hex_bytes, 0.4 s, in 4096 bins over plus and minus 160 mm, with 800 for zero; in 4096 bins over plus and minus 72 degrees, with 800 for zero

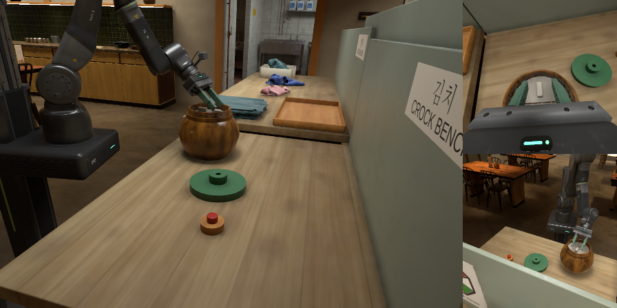R -44 247 1033, 68 68 -28, -39 0 -92, 49. Camera 435, 1 39 92, 100 -4 0

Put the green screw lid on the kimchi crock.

9B1B847B779F8328B7461
